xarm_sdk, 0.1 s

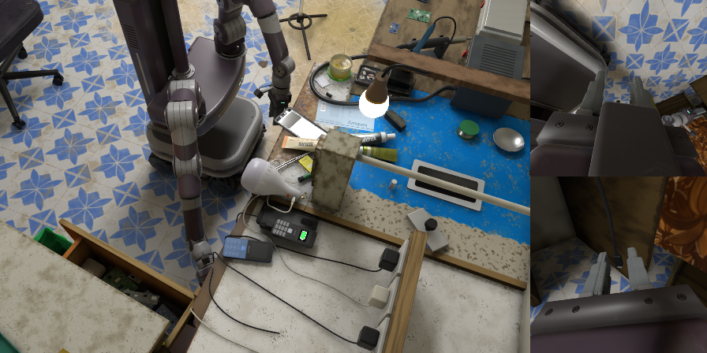R 421 -707 307, 75 -64 -16, -62 -77 15, 28. L 337 -37 451, -3 -24 -97, 61 -77 17, 40. Camera 702 -1070 1771, -19 50 -85, 93 37 1
right.set_servo_cartesian([421.4, -707.1, 307.0, 135.4, -77.4, 4.9])
right.set_gripper_position(252)
left.set_servo_cartesian([336.5, -36.7, 451.2, 170.1, 9.9, 36.7])
left.set_gripper_position(363)

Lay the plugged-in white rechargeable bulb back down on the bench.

right.set_servo_cartesian([420.0, -704.7, 309.2, 135.5, -77.4, 4.8])
left.set_servo_cartesian([336.4, -36.6, 451.3, 170.1, 9.9, 36.7])
